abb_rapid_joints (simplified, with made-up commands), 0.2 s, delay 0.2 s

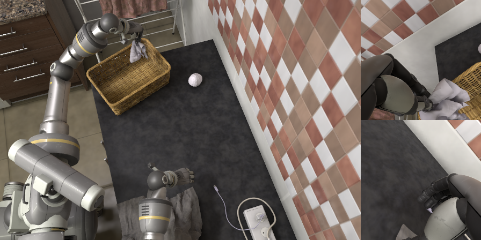R joints 137 22 -92 103 -117 72 -115, 718 59 121, 0 0 -100, 93 38 0, 56, tips 13 5 105, 18 74 106, 3 74 106, -11 74 103, -23 76 91. L joints 4 91 73 81 71 -91 18, 594 645 288, 1 0 -100, -83 -55 0, 0, tips 12 -33 106, 15 -43 106, 4 -41 106, -11 -38 102, -23 -40 92. Torso joints 83. Camera 708 -334 1529, 2 42 -91, 99 -10 -2
T_ROB_R: MoveAbsJ [137.0,21.6,-91.7,103.4,-117.3,71.6,-114.6], v10, fine, tool0;
T_ROB_R: g_MoveTo 56.2;
T_ROB_R: Set_thumb [13.0,4.8,104.7];
T_ROB_R: Set_index [17.9,73.6,105.6];
T_ROB_R: Set_middle [3.1,73.7,105.6];
T_ROB_R: Set_ring [-10.7,74.0,102.6];
T_ROB_R: Set_little [-23.2,75.9,91.4];
T_ROB_L: MoveAbsJ [4.5,90.5,73.2,80.9,70.6,-91.5,18.3], v10, fine, tool0;
T_ROB_L: g_MoveTo 0.0;
T_ROB_L: Set_thumb [11.9,-33.1,105.6];
T_ROB_L: Set_index [15.5,-43.3,105.6];
T_ROB_L: Set_middle [4.3,-41.3,105.5];
T_ROB_L: Set_ring [-10.8,-38.0,101.7];
T_ROB_L: Set_little [-22.8,-40.4,92.2];
Set_torso [83.1];

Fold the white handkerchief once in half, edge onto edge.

T_ROB_R: g_MoveTo 56.6;
T_ROB_R: Set_thumb [12.7,4.9,104.6];
T_ROB_R: Set_index [17.8,73.7,105.6];
T_ROB_R: Set_middle [3.1,73.9,105.6];
T_ROB_R: Set_ring [-10.6,74.2,102.6];
T_ROB_R: Set_little [-23.0,75.8,91.9];
T_ROB_L: MoveAbsJ [5.0,91.1,72.8,77.3,67.1,-92.1,19.2], v80, fine, tool0;
T_ROB_L: g_MoveTo 0.2;
T_ROB_L: Set_thumb [14.3,-55.8,96.6];
T_ROB_L: Set_index [16.2,-30.0,100.6];
T_ROB_L: Set_middle [3.8,-36.3,103.3];
T_ROB_L: Set_ring [-10.8,-38.7,102.1];
T_ROB_L: Set_little [-22.9,-41.2,92.1];
